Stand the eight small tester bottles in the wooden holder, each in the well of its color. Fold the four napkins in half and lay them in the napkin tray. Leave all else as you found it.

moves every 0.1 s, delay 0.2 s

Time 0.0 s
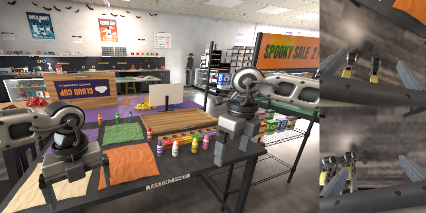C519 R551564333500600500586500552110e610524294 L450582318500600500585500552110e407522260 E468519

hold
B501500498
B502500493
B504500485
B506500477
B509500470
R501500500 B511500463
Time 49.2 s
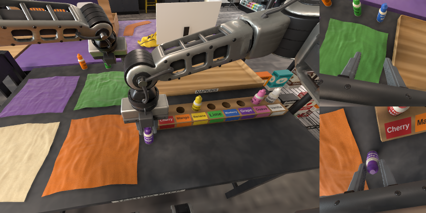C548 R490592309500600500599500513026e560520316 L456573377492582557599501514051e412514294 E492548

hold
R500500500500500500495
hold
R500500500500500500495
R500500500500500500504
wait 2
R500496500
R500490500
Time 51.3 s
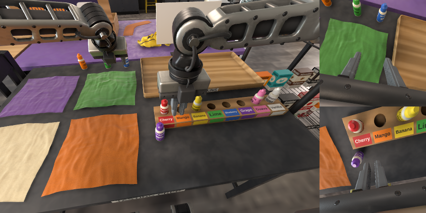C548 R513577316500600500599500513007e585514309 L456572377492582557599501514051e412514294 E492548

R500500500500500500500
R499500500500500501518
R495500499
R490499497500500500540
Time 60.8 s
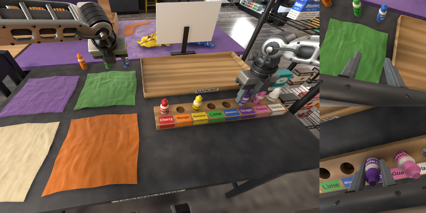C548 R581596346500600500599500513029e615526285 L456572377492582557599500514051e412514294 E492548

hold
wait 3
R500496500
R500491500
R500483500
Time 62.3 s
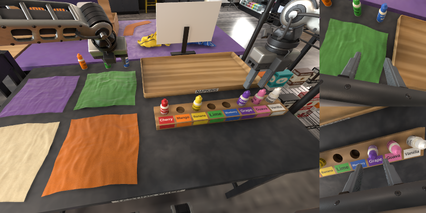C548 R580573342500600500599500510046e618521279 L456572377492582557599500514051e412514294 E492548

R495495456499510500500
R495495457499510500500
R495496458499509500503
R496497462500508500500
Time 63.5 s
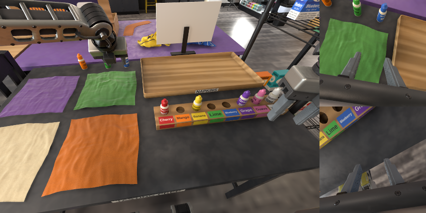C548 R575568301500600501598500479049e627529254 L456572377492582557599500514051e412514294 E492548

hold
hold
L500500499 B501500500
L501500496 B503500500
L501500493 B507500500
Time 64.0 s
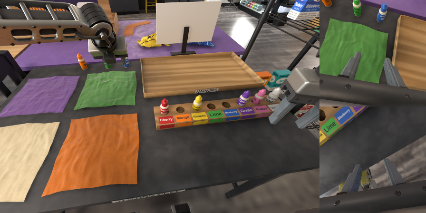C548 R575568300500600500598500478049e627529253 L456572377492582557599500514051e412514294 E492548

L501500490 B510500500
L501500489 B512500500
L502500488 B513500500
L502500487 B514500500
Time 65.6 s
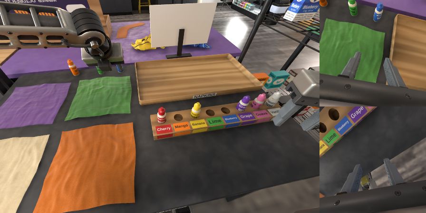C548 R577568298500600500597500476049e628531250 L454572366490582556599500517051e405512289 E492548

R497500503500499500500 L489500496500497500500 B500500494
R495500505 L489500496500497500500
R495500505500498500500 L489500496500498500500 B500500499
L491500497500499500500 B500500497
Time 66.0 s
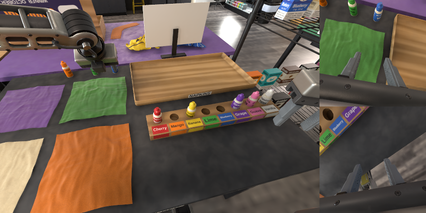C548 R576568299500600500597500477049e628530251 L449572364488582556598500520051e402512287 E492548

L495500498500499500500 B500500495
R501500499 L496500499 B500500493
R501500498500501500500 L495500498500499500500 B500500492
R502500498 L494500497500498500500 B500500491
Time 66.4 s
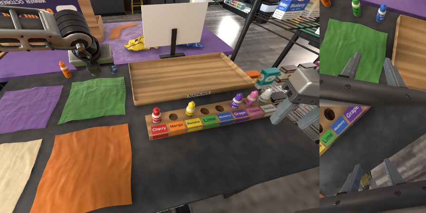C548 R576568300500600500598500478049e627530252 L446572363487582556598500522051e400512286 E492548

R502500498 L493500497 B500500490
R502500498 L491500497500498500500 B500500488
R501500498500501500500 L490500496500498500500 B500500487
R501500499 L489500495500498500500 B500500486
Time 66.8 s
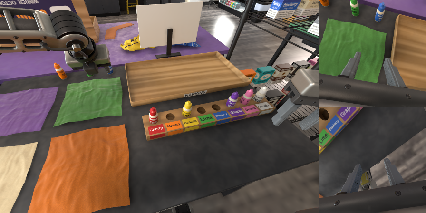C548 R576568299500600500597500477049e628530251 L443572362486582556597500524051e398512284 E492548

R502500499 L488500494500498500500 B500500485
R502500499 L486500494500497500500 B500500484
R501500499 L486500494500497500500 B500500483
R501500499 L485500493500496500500 B500500483
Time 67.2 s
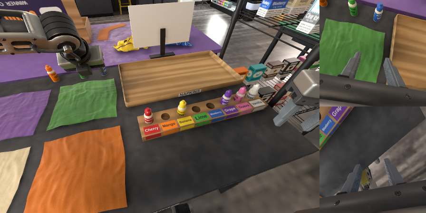C548 R577568298500600500597500476049e628531250 L438572359484582555596500527051e394512282 E492548

R501500499499501500500 L485500492499496500500 B500500483
L484500492500497500500 B500500482
L484500492500497500500 B500500482
R500500499 L483500491500496500500 B500500482
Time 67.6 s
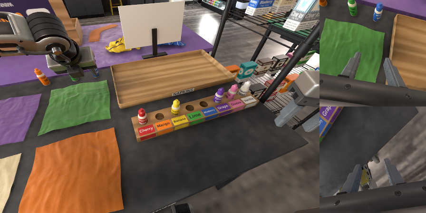C548 R577568298500600500597500475049e628531250 L431572356481582554595500532051e390512278 E492548

L483500491500496500500 B500500482
L484500490500497500500e492498489 B500500482
L484500490500497500500 B500500483
L484500490500496500500 B500500483
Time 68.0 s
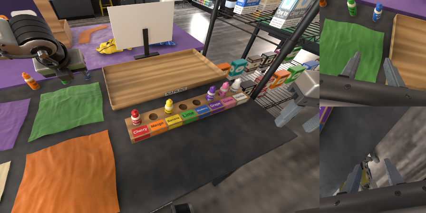C548 R577568298500600500597500475049e628531250 L424572352479582553593500537051e386512273 E492548

R500500501 L484500490500496500500 B500500484
R499500501 L486500491500497500500 B500500485
R499500501 L486500491500497500500 B500500486
R499500501 L486500491499497500500 B500500486
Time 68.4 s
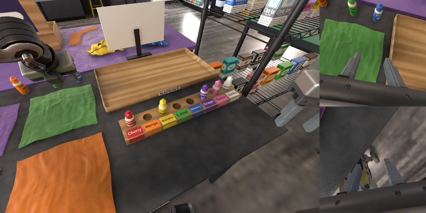C548 R577568298500600500597500475049e628531250 L417572348476582552591500542051e382513268 E492548

R499500501500499500500 L487500491499497500500 B500500487
R499500501 L489500492500497501500 B500500489
R498500502 L490501492500497501500 B500500490
R498500502 L490501493500497500500 B500500491
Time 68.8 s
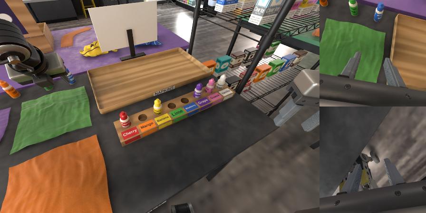C548 R577568298500600500597500476049e628531251 L412572344473582551589501546051e380514264 E492548

R498500502500499500500 L491500494 B500500493
R498500502 L492499494500498500500 B500500495
R498500502 L494500495 B500500496
R498500502501499500500 L496500496500499500500
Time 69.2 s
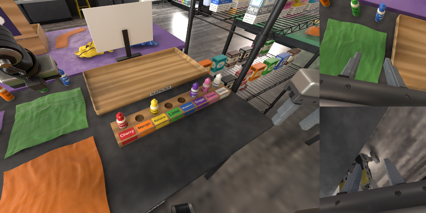C548 R576568299500600500597500477049e627530252 L408572342472582550587501549051e378515260 E492548

L497500497
R498500501 L497500498500499500500
L498500499
R499500501 L498500499
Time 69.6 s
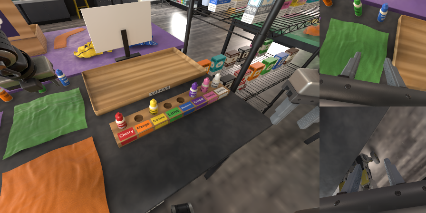C548 R575568300500600500598500478049e627530253 L407572340471582549587501550051e377515259 E492548

R500500501
hold
hold
hold
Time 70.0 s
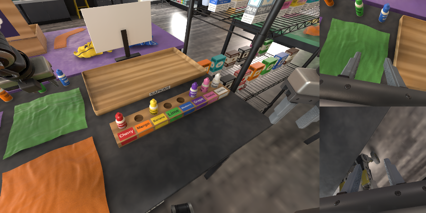C548 R575568300500600500598500478049e627529253 L406572340471582549586501550051e377515258 E492548

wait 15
L498501503
L496503508
L494505515500501500500
L491507520500502500500
L488509527500503500500
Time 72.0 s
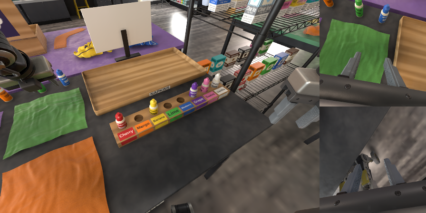C548 R575568300500600500598500478049e627529253 L405573342471582549587501550051e377515260 E492548

L485511533500503500503
L483512538500503500500
L482512539501503500500
L482512539501503500500
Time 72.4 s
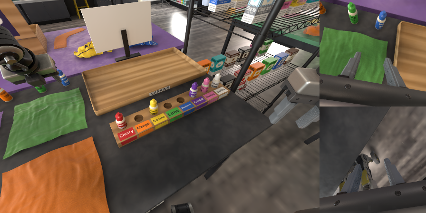C548 R575568300500600500598500478049e627529253 L400577355473582550588501547054e381517267 E492548

L482513539501503500500
L484514537501503500500
L485515533501502500503
L487517528500502500500
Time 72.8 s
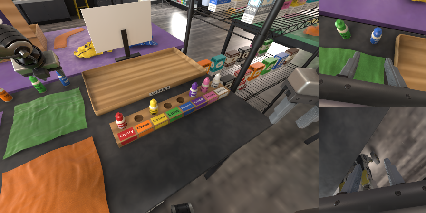C548 R575568300500600501598500478049e627529253 L392583371475582552590500543054e387522277 E492548

L490519522500501500500
L493519517
L494518513
L495515511
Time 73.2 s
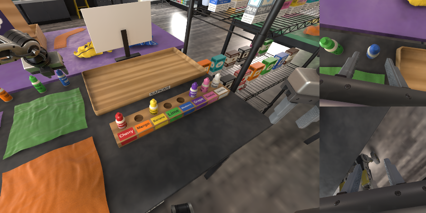C548 R575568300500600500598500478049e627529253 L387590382477582552591500541057e395529285 E492548

L496513508
L498509505
L499505503
L500502502
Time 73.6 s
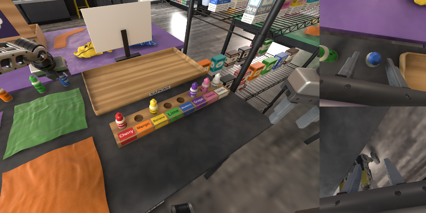C548 R575568300500600500598500478049e627529253 L385596386476582552591500541057e399533288 E492548

hold
hold
hold
L499500500500500500495
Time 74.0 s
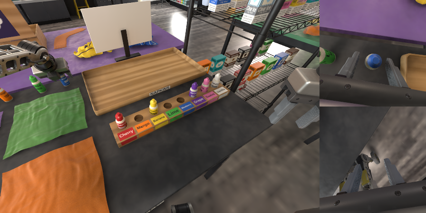C548 R575568300500600500598500478049e627529253 L385597387476582552591500541057e400534289 E492548

hold
L500500500500500500495
hold
L500500500500500500495
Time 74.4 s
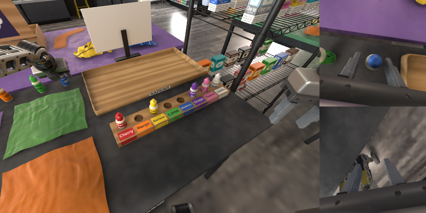C548 R575568300500600500598500478049e627529253 L385597387476582552591500541047e400534289 E492548

hold
L500500500500500500495
hold
L500500500500500500495
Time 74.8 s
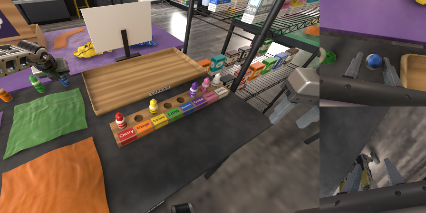C548 R575568300500600500598500478049e627529253 L385597387476582552591500541037e400534289 E492548

hold
L500500500500500500495
hold
L500500500500500500495
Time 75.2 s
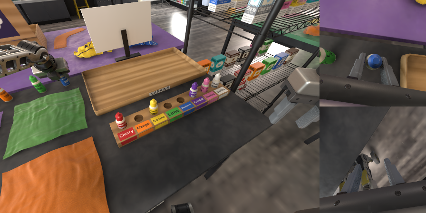C548 R575568300500600500598500478049e627529253 L385597387476582552591500541029e400534289 E492548

hold
L500500500500500500495
L500500500500500500504
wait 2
L500497500
L500494500
L500489500
L500486500
L500481500
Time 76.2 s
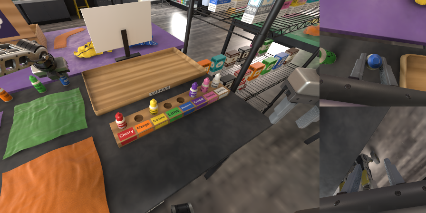C548 R575568300500600500598500478049e627529253 L385596387476582552591500541029e400533288 E492548

L502479500
L506478499
L512480498
L521486497500501500500e498486498
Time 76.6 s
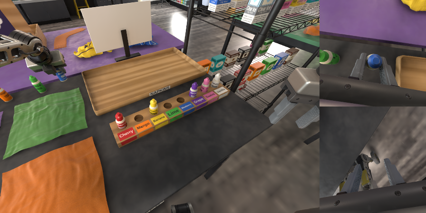C548 R575568300500600500598500478049e627529253 L386588387477582552591500541029e398528287 E492548

L530493496e500487499
L536498495500501500500e502490501
L538499495500502500500
L538499496
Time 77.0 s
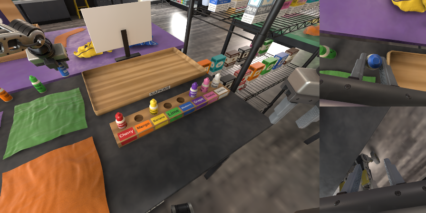C548 R575568300500600500598500478049e627529253 L396583385477582553592500540029e398523287 E492548

L538499495
L538500495500501500500
L538499495500502500500
L538500495
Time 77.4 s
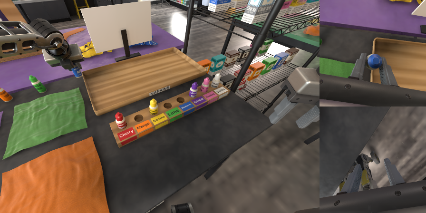C548 R575567300500600500598500478049e627529253 L412582383478582553592500538029e401521288 E492548

L538500495499502500500
L538500496500502500500
L538499496
L538499495500501500500
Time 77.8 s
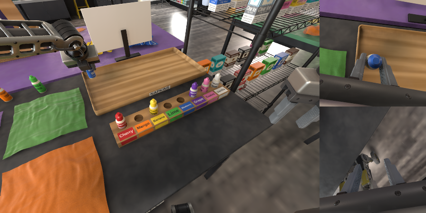C548 R575567300500600500598500478049e627529253 L428582381479582553593500536029e406519291 E492548

L538499495500502500500
L538499495
L538499495500501500500
L538499495500501500500
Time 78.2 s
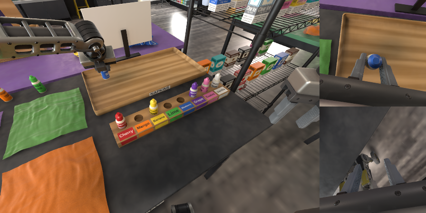C548 R575567300500600500598500478049e627529253 L444582379480582554594500534029e413518295 E492548

L538500495500502500500e523496508
L537500495
L537499496500501499500
L538499496500501499500
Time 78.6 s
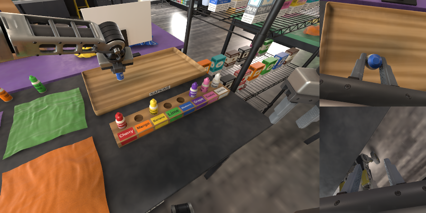C548 R575567300500600500598500478049e627529253 L460582377481582555595500532029e422517299 E492548

L538500495500502500500
L538499495500502500500
L538499495500502500500
L538499495
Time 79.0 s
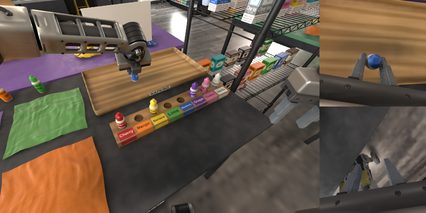C548 R575567300500600500598500478049e627529253 L476582375483582555595500530029e433518301 E492548

L538500495500501500500
L538500495500502500500
L538500495
L536499493
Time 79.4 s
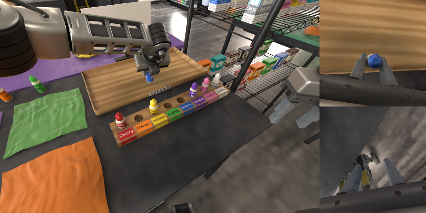C548 R575567300500600500598500478049e627529253 L492581373484582555596500529029e446519302 E492548

L534500490500501500500
L530501484
L527502478500501500500
L522501475
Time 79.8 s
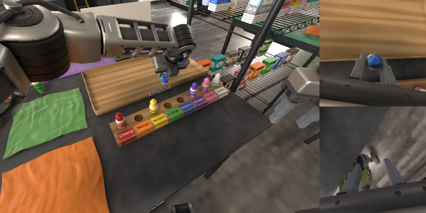C548 R575567300500600500598500478049e627529253 L507581369485582555596500527029e457521301 E492548

L518502475
L515502476
L513503479
L510506485
